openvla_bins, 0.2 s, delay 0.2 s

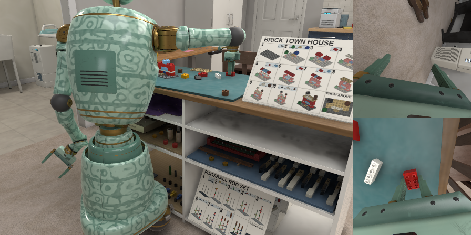R 320 -268 1624, 1 94 35, 53 -30 79, 31. L -673 278 1490, -71 71 -3, -70 -70 -15, 110. Base. Camera 1148, -1 -93 -36

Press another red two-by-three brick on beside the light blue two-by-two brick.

125 120 126 128 128 128 0 128 128 128 128 128 128 255 128 128 128
